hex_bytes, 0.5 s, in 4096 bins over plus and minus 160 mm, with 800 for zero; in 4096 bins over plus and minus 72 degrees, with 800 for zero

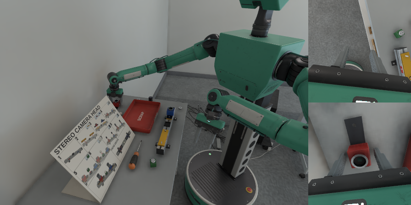R -291 719 1123, 0 100 0, 99 0 -17, 66. L 207 558 545, -27 90 -34, -78 0 62, 50. Base. Camera 744, 0 54 84, 100 1 0

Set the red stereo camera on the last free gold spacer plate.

7FE7FD7FC7FE800800AFD8008008008008008008BA800800800
